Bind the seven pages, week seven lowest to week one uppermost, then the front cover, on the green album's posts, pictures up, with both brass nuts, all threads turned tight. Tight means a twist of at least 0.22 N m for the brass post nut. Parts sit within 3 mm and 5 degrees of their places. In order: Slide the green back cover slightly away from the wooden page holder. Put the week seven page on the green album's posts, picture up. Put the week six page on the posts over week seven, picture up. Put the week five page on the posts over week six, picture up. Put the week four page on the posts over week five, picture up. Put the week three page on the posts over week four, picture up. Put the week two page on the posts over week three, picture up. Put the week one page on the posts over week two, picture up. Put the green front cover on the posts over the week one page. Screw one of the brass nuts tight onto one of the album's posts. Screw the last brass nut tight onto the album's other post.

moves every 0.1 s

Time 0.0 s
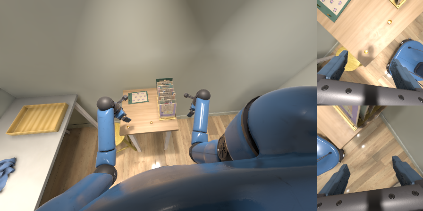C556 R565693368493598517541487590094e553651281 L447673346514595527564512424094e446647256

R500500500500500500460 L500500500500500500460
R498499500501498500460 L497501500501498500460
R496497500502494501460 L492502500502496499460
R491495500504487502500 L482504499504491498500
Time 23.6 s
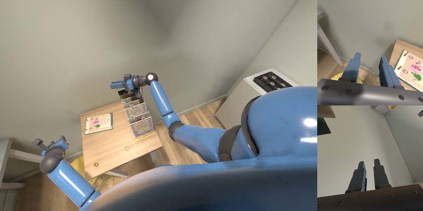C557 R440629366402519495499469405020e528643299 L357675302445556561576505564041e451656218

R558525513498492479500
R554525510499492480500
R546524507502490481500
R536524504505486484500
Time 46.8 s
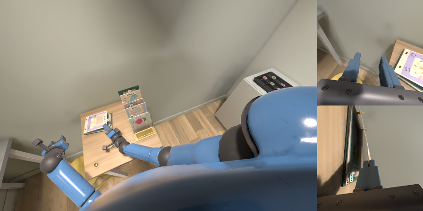C557 R409695334428506569485401492001e514648270 L357675302445556561576505564041e451656218

hold
R500500500500500500518
hold
R500499500
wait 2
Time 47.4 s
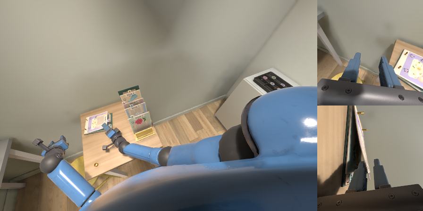C557 R408695334428506569485401492019e514648270 L357675302445556561576505564041e451656218

hold
hold
R501501501499501499500
R502503502496502497500
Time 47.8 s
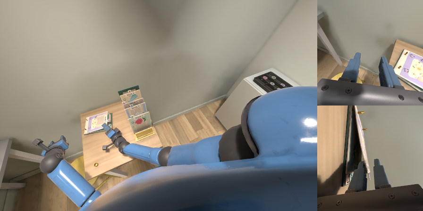C557 R409695334428507569485401493019e514648270 L357675302445556561576505564041e451656218

R503504503494502496500
R503504503493502496500
R503505503491503496500
R503506501489502495500
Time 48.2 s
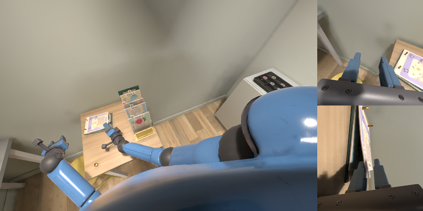C557 R410697336432519570479402505019e517650269 L357675302445556561576505564041e451656218

R502505499488501495500
R503504497488501496500
R505504496490500497500
R507503495492499497500
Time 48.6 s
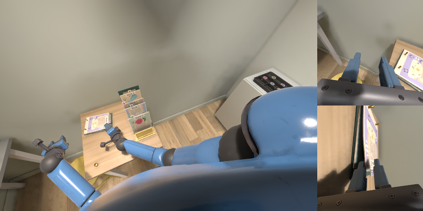C557 R411699334434535566473406522019e520651268 L357675302445556561576505564041e451656218

R509500494494499498500
R511496494496499499500
R512491494
R509482497502500500500
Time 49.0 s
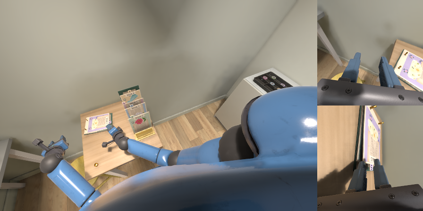C557 R416697332434540563471408528019e527653266 L357675302445556561576505564041e451656218

R504473502505499501500
R497465508509498502500
R492457513513497502500
R487450518516496503500
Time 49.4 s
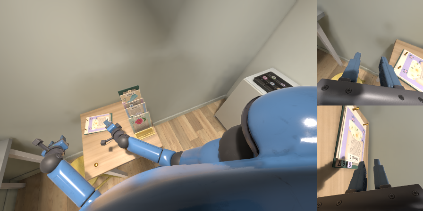C557 R415682335431530566472405514019e529654265 L357675302445556561576505564041e451656218

R484444523520496503500
R483439524523496503500
R484438523525495502500
R486437522526495502500
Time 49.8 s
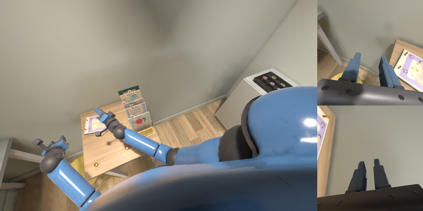C557 R408656345426505567475405480019e523652270 L357675302445556561576505564041e451656218

R489436522526495502500
R492439521526493501500
R496444521526491500500
R502451521526488498500
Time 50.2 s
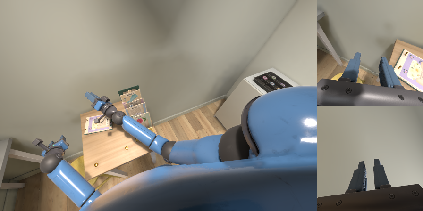C557 R405629355419480555480421442019e518648278 L357675302445556561576505564041e451656218

R508462521524485496500
R516475521522483492500
R524487520520482489500
R532500519517481485500
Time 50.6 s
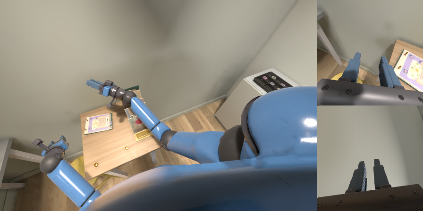C557 R412618364406477525490448415019e519644290 L357675302445556561576505564041e451656218

R540510518514482482500
R547517517511483480500
R553522516508484479500
R556525515506486479500
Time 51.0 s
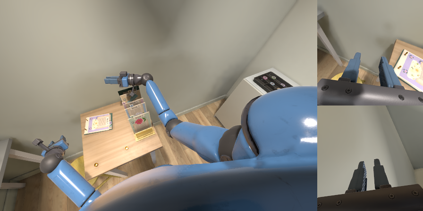C557 R432625372400504498501465406019e526640303 L357675302445556561576505564041e451656218

R556526512505488479500
R552527510505488479500
R545527508505487480500
R536526506507485482500
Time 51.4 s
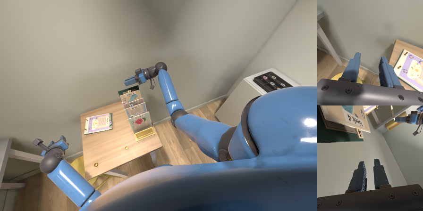C557 R456637377408535482508471405019e532635313 L357674302445556561576505564041e451656218

R528526504509483483500
R521525502509482486500
R515523500508483489500
R511521498507486492500
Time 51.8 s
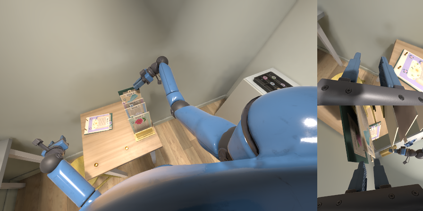C557 R466647378423555467525478406019e531627322 L357675302445556561576505564041e451656217

R508519497505489494500
R506517496503492496500
R503514497
R501511498
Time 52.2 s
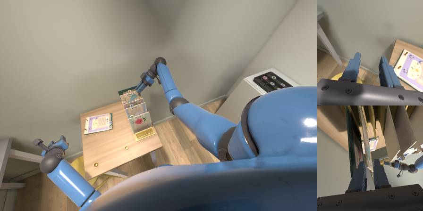C557 R469656377433563460537482409019e530625323 L357675302445556561576505564041e451656218

R501507498
hold
R500501500
hold
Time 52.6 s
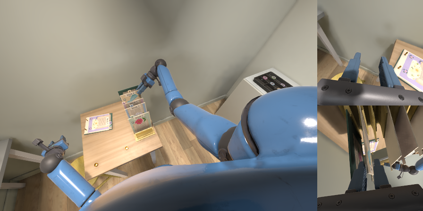C557 R469658376433563460537482409019e530625323 L357675302445556561576505564041e451656218

hold
R500499500500499500480
hold
hold
hold
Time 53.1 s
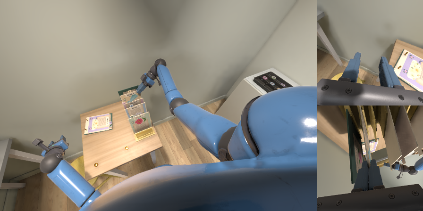C557 R469658376434563460538482409002e530625323 L357675302445556561576505564041e451656218

hold
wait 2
R499498500
R498495500
R495491499500501500500
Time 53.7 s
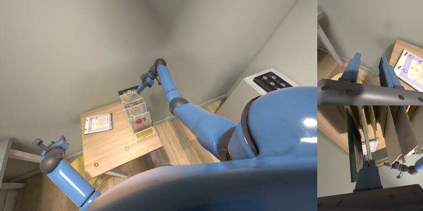C557 R469657376434563460538482409002e530625323 L357675302445556561576505564041e451656218

R491488499499502500500
R482485498498504501500
R473482496496506502500
R462482493494507503500
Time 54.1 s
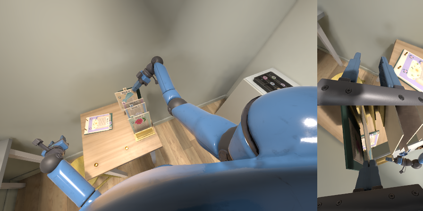C557 R463651376431562462534480408002e527624323 L357674302445556561576505564041e451656218

R453481490492509503500
R447480486489511504500
R444480483487512505500
R443480480485512505500
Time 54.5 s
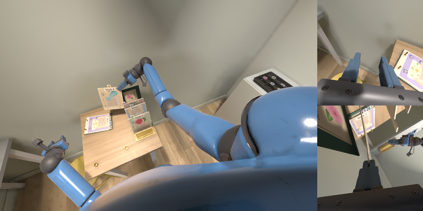C557 R438642370421550464520466408002e518624320 L357675302445556561576505564041e451656218

R444479479484512505500
R445483478484512505500
R445488477485513504500
R445495476487514503500
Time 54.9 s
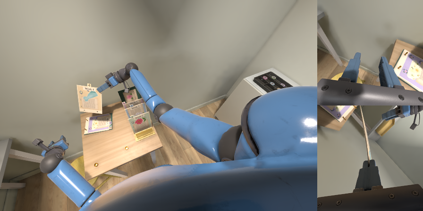C557 R416635362413538468508448415002e509625314 L357675302445556561576505564041e451656218

R446501476490515503500
R447507475492517503500
R448511474494518503500
R452513471495518504500
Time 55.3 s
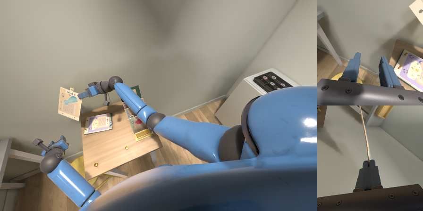C557 R388637350405529488490435425002e502628302 L357675302445556561576505564041e451656218

R458513469495519506500
R468516470494519507500
R481519474493518508500
R495526480490518509500
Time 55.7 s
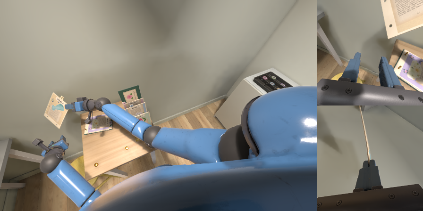C557 R374644338403519512478426437002e499635288 L357675302445556561576505564041e451656218

R507533486487518509500
R520539493486517509500
R529544498485517509500
R536547501484517509500
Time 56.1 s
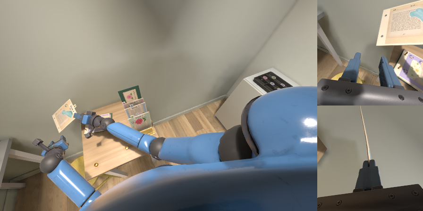C557 R381661334407510535475411461002e506643278 L357675302445556561576505564041e451656218

R540545502485517509500
R542543501488516508500
R540538500490514508500
R534531500492511507500
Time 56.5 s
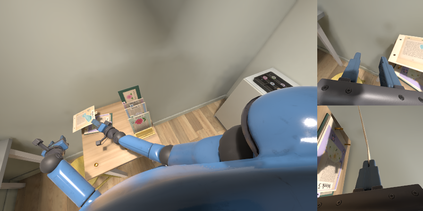C557 R399680334417508555481403485002e517649271 L357675302445556561576505564041e451656218

R527525500494509505500
R519519499496506503500
R512512499498503502500
R505507500
